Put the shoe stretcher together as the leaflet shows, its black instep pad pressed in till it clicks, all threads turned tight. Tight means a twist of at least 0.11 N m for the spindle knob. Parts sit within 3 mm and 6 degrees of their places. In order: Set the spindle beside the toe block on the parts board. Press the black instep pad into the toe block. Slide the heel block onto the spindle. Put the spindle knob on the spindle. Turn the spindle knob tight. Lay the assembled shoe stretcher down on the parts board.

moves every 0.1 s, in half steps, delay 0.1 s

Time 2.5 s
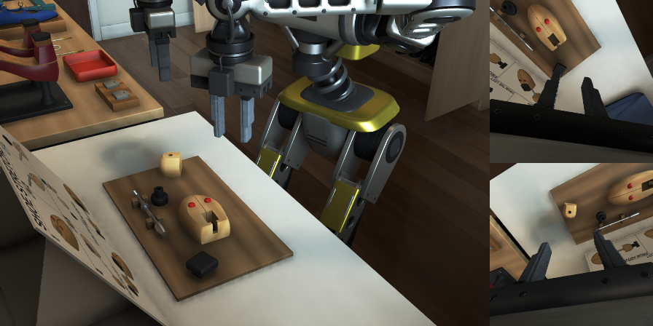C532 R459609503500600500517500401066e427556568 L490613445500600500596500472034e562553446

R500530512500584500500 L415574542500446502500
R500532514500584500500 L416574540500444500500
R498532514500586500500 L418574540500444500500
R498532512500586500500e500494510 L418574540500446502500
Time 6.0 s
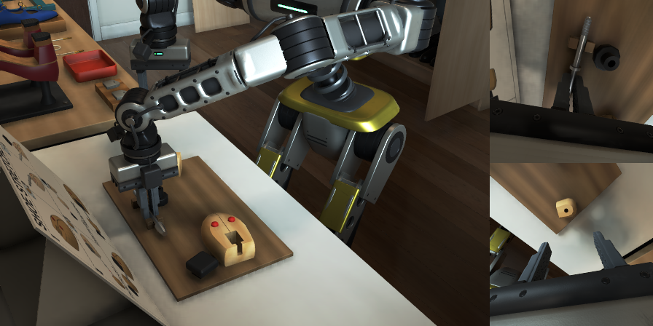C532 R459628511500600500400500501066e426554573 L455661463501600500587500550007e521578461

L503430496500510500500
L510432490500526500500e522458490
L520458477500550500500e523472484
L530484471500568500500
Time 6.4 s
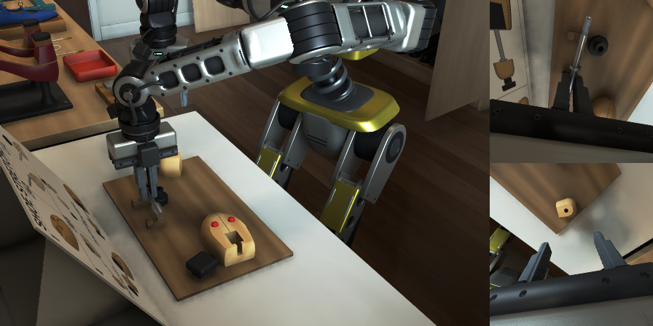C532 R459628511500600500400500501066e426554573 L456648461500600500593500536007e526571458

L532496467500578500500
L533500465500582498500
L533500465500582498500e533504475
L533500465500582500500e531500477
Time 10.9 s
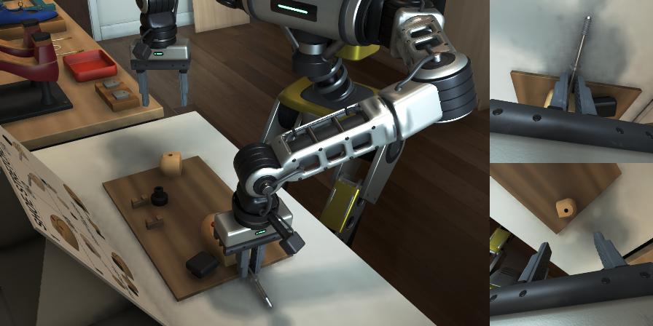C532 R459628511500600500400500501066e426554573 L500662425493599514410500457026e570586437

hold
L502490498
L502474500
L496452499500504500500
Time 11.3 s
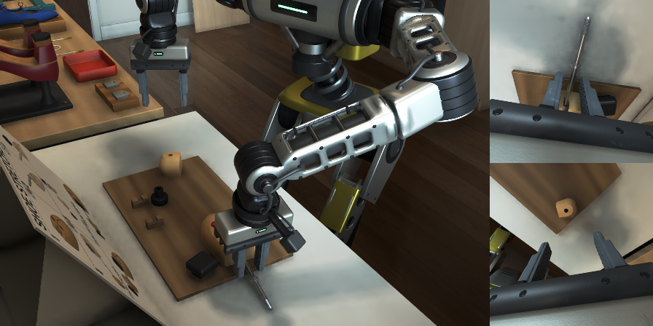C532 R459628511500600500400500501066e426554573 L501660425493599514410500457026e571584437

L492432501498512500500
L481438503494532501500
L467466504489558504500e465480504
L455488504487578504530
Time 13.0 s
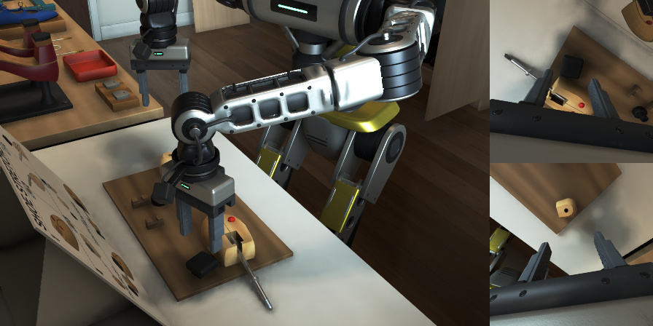C532 R459628511500600500400500501066e426554573 L482648427500600500424500566056e551580441

L498562500
L500552500
L500530500
L500512500
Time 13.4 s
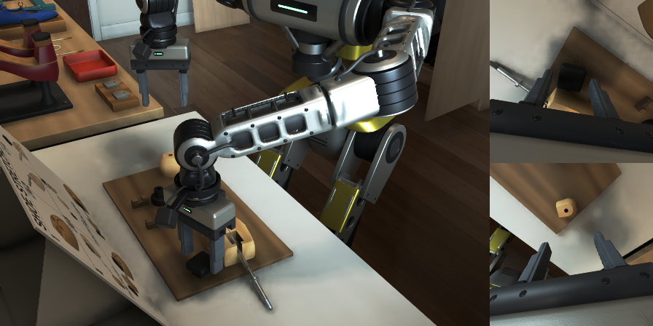C532 R459628511500600500400500501066e426554573 L482660427499600500424500565056e550587441

L500504500
hold
hold
L500500502502500500460
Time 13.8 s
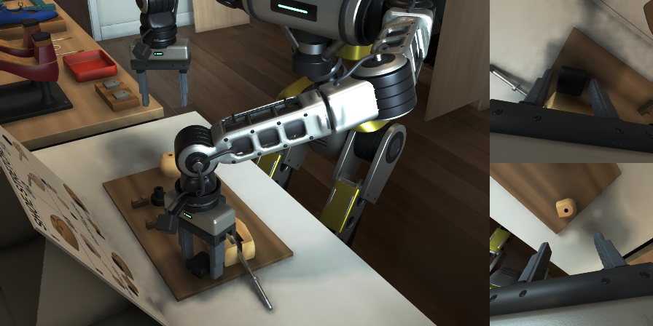C532 R459628511500600500400500501066e426554573 L482661427499600500424500566056e550587441

L500500500502500500460
L500500500500500500460
L500500500500500500490
L500498500500500500490
L500488500500500500490
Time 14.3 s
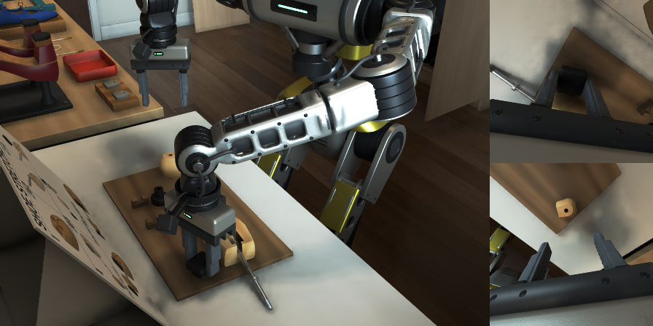C532 R459628511500600500400500501066e426554573 L481661427499600500425499566039e550588441

L500472500e502478500
L500446500
L502428502500494500500
L509442508500476500500
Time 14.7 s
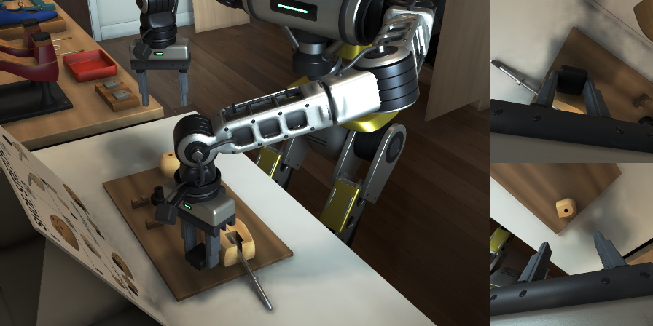C532 R459628511500600500400500501066e426554573 L481652427499600500424499565039e552581441

L518468513500458500500
L525486521500440500500e525478494
L528494523500426500500
L530498526502422498500
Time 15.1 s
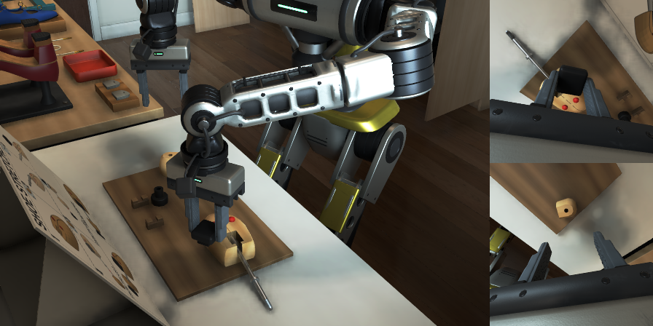C532 R459628511500600500400500501066e426554573 L486645430499600499406499533039e558577440

L530500526502422498500
L528504525500424500500e525488496
L526508523500430500500
L520512516500450500500
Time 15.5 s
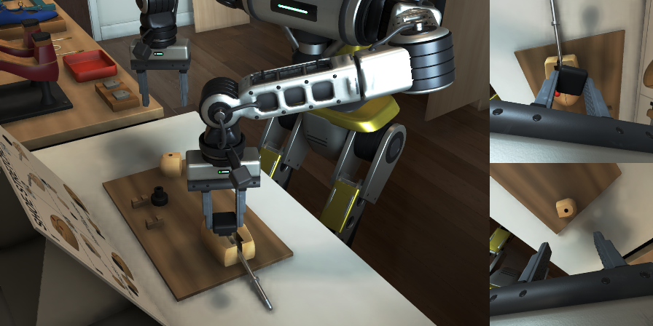C532 R459628511500600500400500501066e426554573 L491646435499600500402499482039e562575439

L511512508500470500500
L505508505
hold
hold
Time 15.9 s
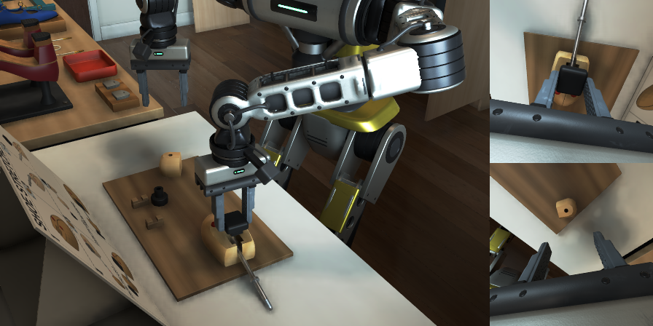C532 R459628511500600500400500501066e426554573 L494648438499600499410499457039e565576438

L500506500504500501500
L500512500506500501500
L500516500
L500516500502500500500
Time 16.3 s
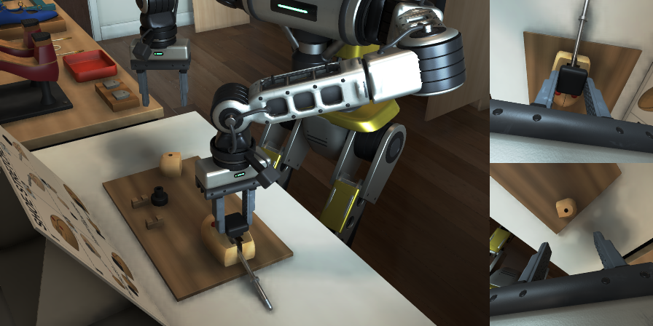C532 R459628511500600500400500501066e426554573 L494649438499600502410500457039e565577438

L500516500
L500516500
L500516502
L500514502
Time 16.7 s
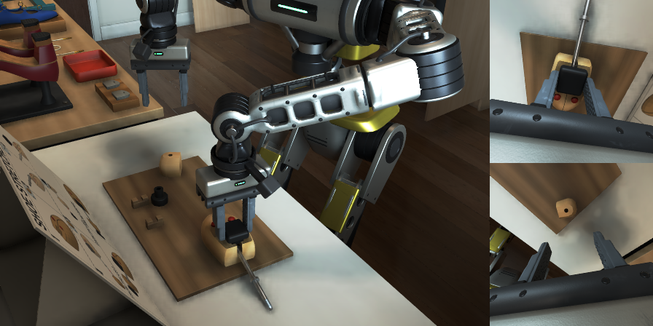C532 R459628511500600500400500501066e426554573 L494653438499600503410500457039e565579438

L500514500
L500520500
L500526500
L502530500502500498500
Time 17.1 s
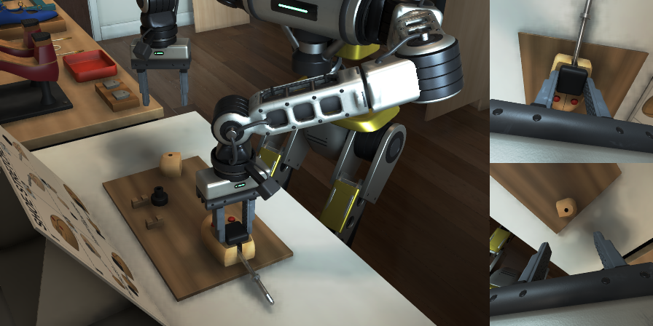C532 R459628511500600500400500501066e426554573 L494654438499600502410500457039e564579438

L502534502
L502538502
L502542500
Le492510501
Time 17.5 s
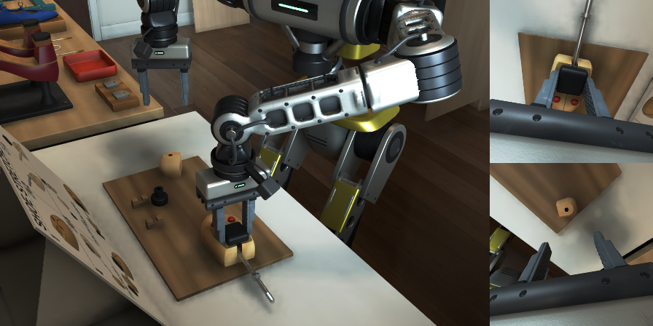C532 R459628511500600500400500501066e426554573 L494654438499600501410500457039e564579438

L502540500
L502534500
L502524502
L500514502
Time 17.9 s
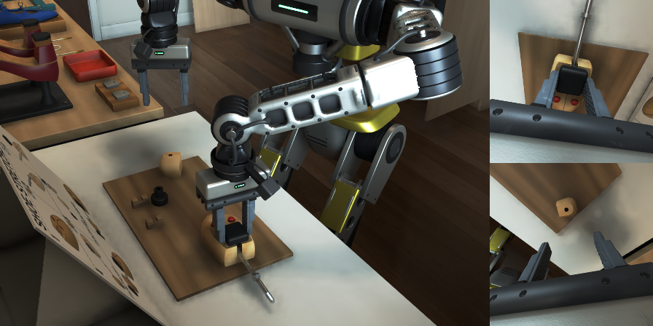C532 R459628511500600500400500501066e426555573 L494654438499600502410500457039e564578438

L500510502
L500506502
L500504502
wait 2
L500500500500500500500
hold
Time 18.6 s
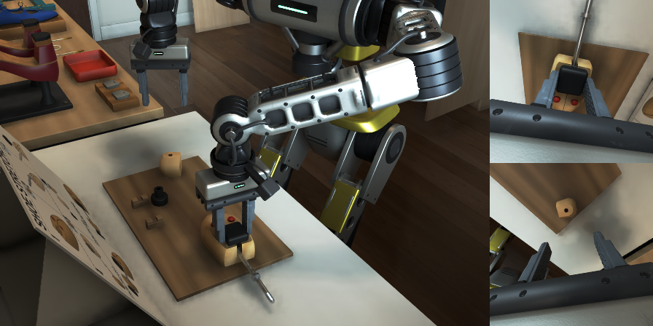C532 R459628511500600500400500501066e426555573 L494654438499600502410500457039e564578438

hold
hold
L500500500500500500515
hold
hold
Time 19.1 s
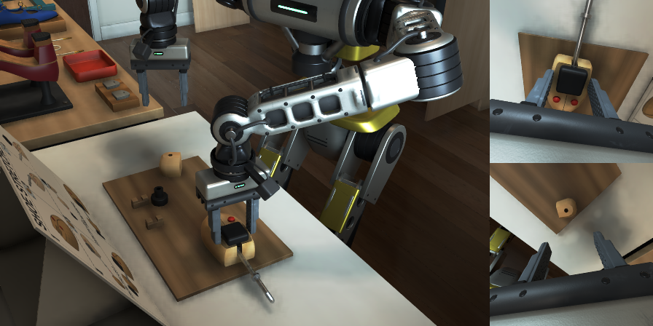C532 R459628511500600500400500501066e426555573 L494654438499600502410500457054e564578438

hold
L503500496
L508502487502500500500
L515500472
L522496455502498500500
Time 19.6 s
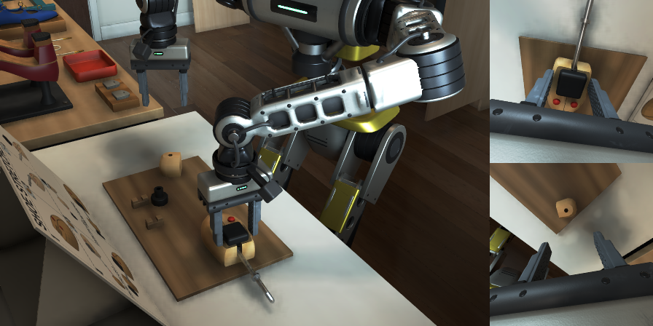C532 R459628511500600500400500501066e426555573 L496654435499600503410500457054e566579438

L523494451502498500500
L515500464
L507512483
L500530500500500500500
